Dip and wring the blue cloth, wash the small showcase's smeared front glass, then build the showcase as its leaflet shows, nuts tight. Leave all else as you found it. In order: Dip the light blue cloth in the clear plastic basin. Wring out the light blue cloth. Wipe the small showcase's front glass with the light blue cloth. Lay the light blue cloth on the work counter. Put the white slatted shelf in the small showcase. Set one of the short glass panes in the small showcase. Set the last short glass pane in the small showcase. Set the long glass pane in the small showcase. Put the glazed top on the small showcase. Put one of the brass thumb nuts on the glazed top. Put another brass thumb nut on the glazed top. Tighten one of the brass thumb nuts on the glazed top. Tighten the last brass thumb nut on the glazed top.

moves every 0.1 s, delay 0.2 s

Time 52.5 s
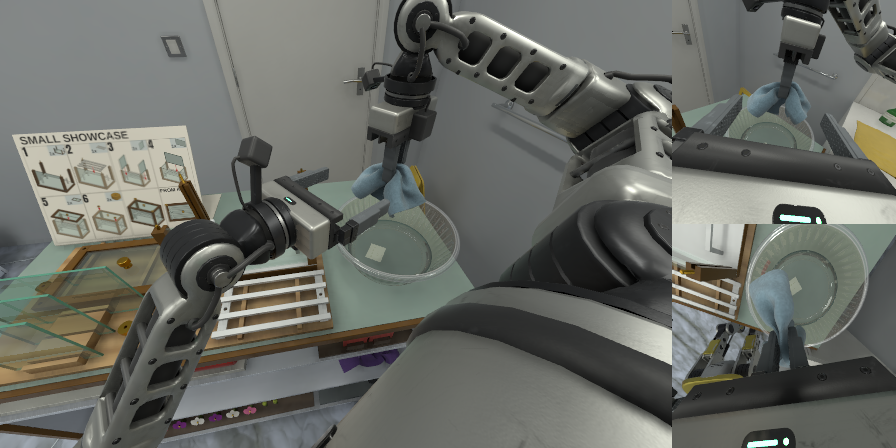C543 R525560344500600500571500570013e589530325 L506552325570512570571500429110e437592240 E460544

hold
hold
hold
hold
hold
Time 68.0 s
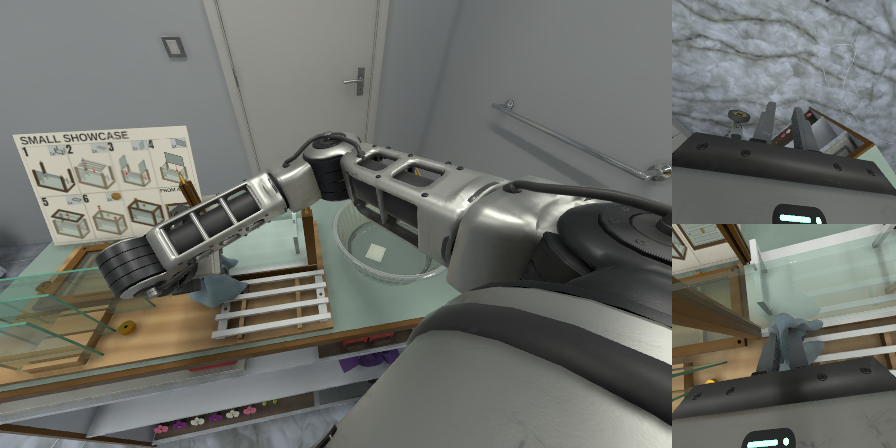C543 R432605327488580559598499521012e499546330 L363575180480595477424500565024e414534136 E460544

R550502511
R551500511 L500500501
R552500511
R551500510
R544497504
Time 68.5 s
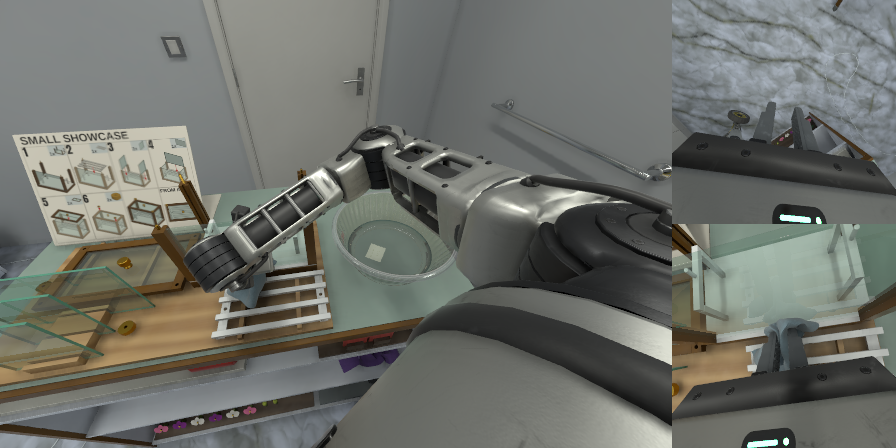C543 R455607331486580558598501522012e517547339 L363575174481595476421500561024e418533133 E460544

R536491497e527492505
R528481490497501499500e519487503
R522470486492501498500
R521460487488501497500
R523455491485500496500
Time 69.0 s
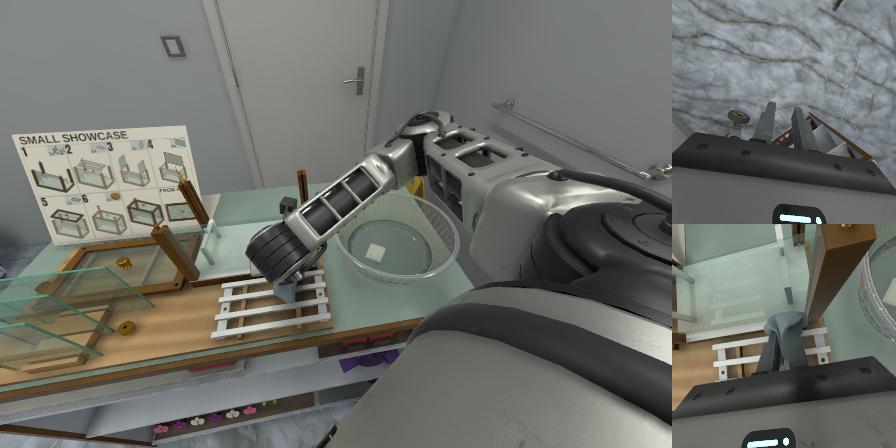C543 R475601329487582556598500521012e536543342 L363575174481595475421500561024e418533132 E460544

R527457495483500496500
R531462499482500496500
R536470504481500496500
R537476507482500496500
R525486505488500497500
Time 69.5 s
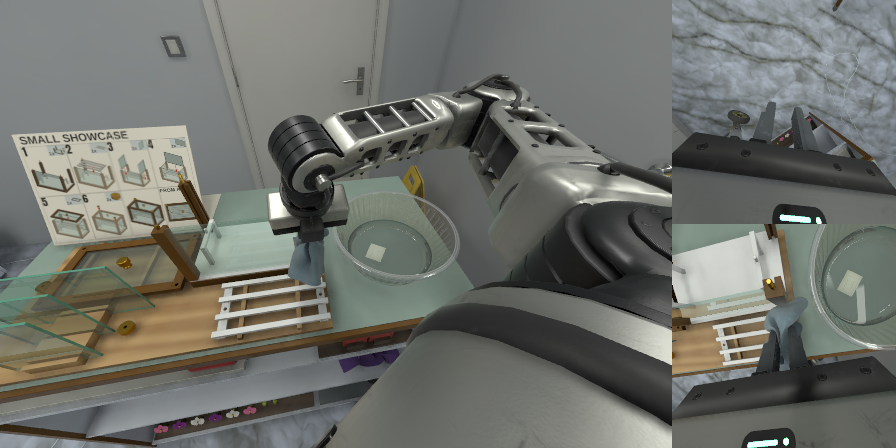C543 R489580326493595530598500521012e554532342 L363575174481595475421500561024e418533133 E460544

hold
hold
hold
R501500500500501500500
hold
